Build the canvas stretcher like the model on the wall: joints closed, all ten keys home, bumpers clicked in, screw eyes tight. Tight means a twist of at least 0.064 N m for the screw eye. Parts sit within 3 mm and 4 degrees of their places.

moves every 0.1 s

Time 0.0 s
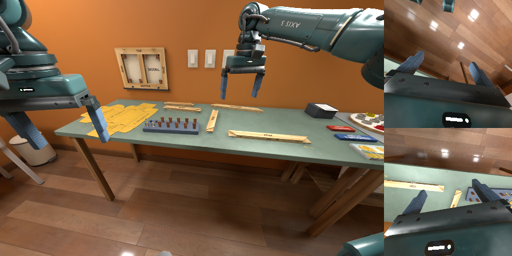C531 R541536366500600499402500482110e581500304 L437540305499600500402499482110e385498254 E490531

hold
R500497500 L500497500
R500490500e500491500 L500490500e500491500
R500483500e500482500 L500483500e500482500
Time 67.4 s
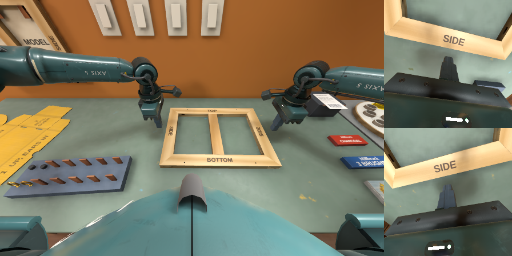C547 R580594338500600500501500600000e623525277 L466592342500600500498500400000e404520304 E500547

hold
hold
R499510502499500498500 L501510499500499502500
R497518503499500497500 L502519497500499504500
R495520503499500497500 L503522497500499504500
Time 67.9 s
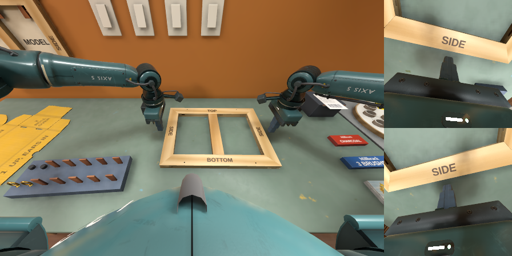C547 R579598339502600499501501600000e621526280 L466596341497600500499500400000e406521305 E500547

R494515502499500498500 L505517497
R493509502 L506510498500500501500
R492504501500500499500 L508504499e509498504
R492500500 L509500500
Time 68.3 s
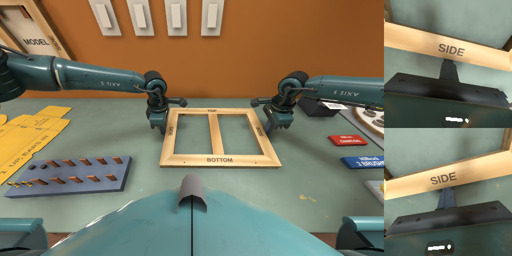C547 R576602340505600498501502600000e619527283 L469601341495600500500500400000e409523307 E500547

R492500500 L509500500
R492500500
L508500500
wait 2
L508500500500500498500
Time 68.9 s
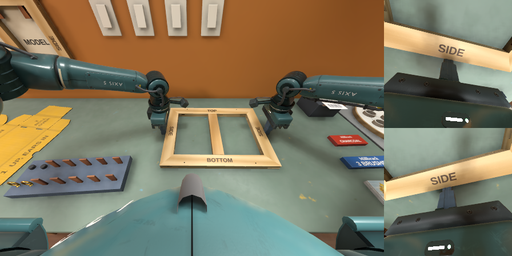C547 R576602340507600498502502600000e618526284 L469600341493600500500500400000e411522308 E500547

hold
hold
R497500500 L503499500
R502499500 L498499500
R506495500 L494495500
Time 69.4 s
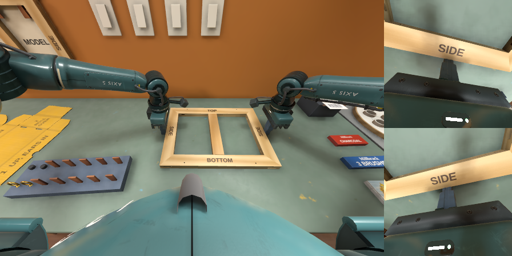C547 R576602340505600498501501600000e619527284 L469600341494600500500500400000e410522307 E500547

R508490500 L492489500
R502480502 L498480498
R494474506501500501500 L507474493
R478479518503500501500e486487515 L523480481
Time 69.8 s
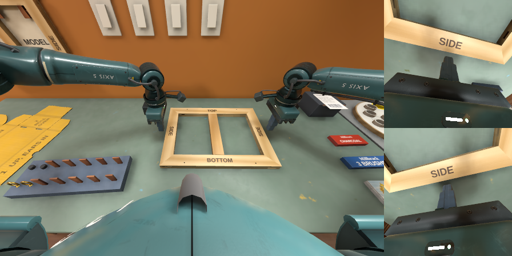C547 R577594341504600499501501600000e619525282 L468593340495600500500500400000e408519305 E500547

R464491530505500501500 L537491470500500499500
R455498538506500500500 L546499463
R452500539506500501500 L548500460499501498500e532492510
R450499540507500501500 L549500459e537493510
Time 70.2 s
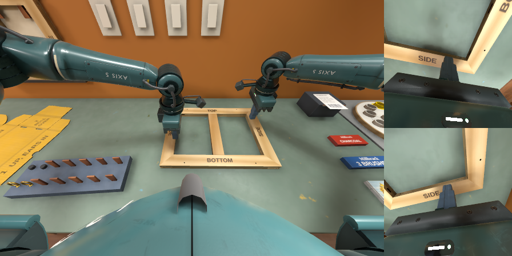C547 R560592355503600506501493600000e607522296 L486591325496600500500500400000e418515309 E500547

R450499541507500501500 L549500460
R450500541507500502500 L549501460500500498500
R451500540508500502500 L549500460
R453499539508500501500 L547500460499500498500
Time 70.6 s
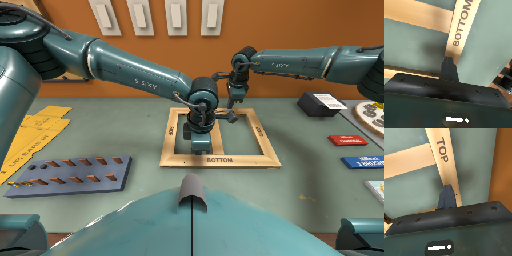C547 R542592370502599515501485599000e588523308 L503591311498600501499500400000e436514312 E500547

R456499537507500501500 L544500463
R465500530505500501500 L535500471
R476500520504500501500 L525500480500500499500
R489500511 L513500490
